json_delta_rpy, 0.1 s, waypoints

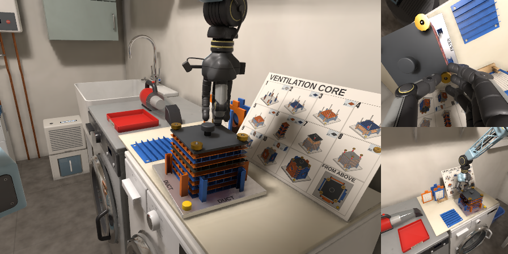R 659 -138 178, 0 0 -100, 75 67 0, 20, tips 0 -19 175, 30 14 176, 0 24 179, -30 13 176. Base. Camera 92 -519 402, 71 60 -36, 65 -76 3

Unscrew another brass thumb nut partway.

{"arm": {"position": {"x": 2.1, "y": -1.4, "z": -1.0}, "rotation": {"roll": -0.1, "pitch": -0.3, "yaw": 34.2}, "grip": 0.04, "thumb": {"thumb_x": 0.0, "thumb_y": 7.8, "thumb_z": -3.3}, "index": {"index_x": 0.0, "index_y": -0.1, "index_z": 0.0}, "middle": {"middle_x": 0.0, "middle_y": -13.0, "middle_z": -4.0}, "ring": {"ring_x": 0.0, "ring_y": 0.3, "ring_z": 0.1}}, "base": {"forward": -0.1, "left": 0.0, "turn_left": 0.0}}
